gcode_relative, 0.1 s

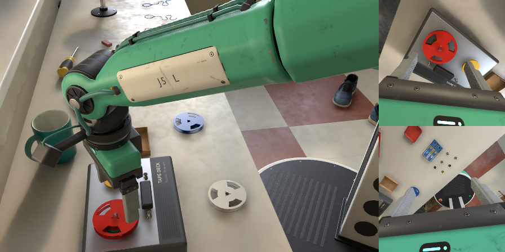R 573 71 359, 0 0 -100, 0 -100 0, 110. L 339 649 113, 1 0 -100, 87 -50 1, 92. Camera 56 968 576, 34 -71 -62, -90 -44 1

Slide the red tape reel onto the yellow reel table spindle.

T2 G91 G1 X0.5 Y4.2 Z-12.7
